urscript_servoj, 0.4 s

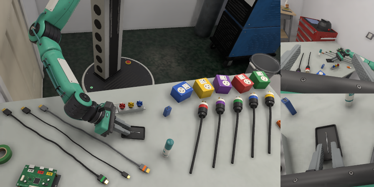R joints -4 48 12 77 99 -60 109, 555 -577 20, 64 50 -58, 61 -79 0, 16. L joints 52 38 -31 110 -75 49 -19, 603 71 464, 25 -97 -7, -95 -26 17, 110. Torso joints 686. Camera 823 -943 745, -36 56 -75, 76 64 11
servoj([-0.0728, 0.8435, 0.2145, 1.3475, 1.7205, -1.0503, 1.8977]) # right
rq_move(217) # right
servoj([0.9062, 0.6588, -0.5467, 1.9161, -1.3169, 0.8470, -0.3269]) # left
rq_move(0) # left
set_torso([0.686])

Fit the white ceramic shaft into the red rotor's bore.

servoj([-0.1260, 0.8868, 0.2646, 1.4360, 1.7413, -1.0819, 1.9528]) # right
servoj([0.9060, 0.6593, -0.5464, 1.9171, -1.3170, 0.8468, -0.3264]) # left
